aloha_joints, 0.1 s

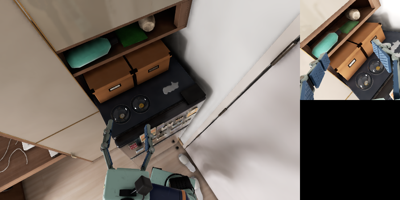R joints -24 -31 41 63 -33 86 -125, 139 247 1725, 92 28 -26, 21 -94 -29, 94. Torso joints 421. Camera 28 151 2189, 41 12 -90, 26 -97 -1
[-0.417, -0.540, 0.709, 1.095, -0.570, 1.498, -2.174, 0.68, 0.421]

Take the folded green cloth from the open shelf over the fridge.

[-0.650, -0.541, 0.453, 1.073, -0.484, 1.509, -2.293, 0.68, 0.421]
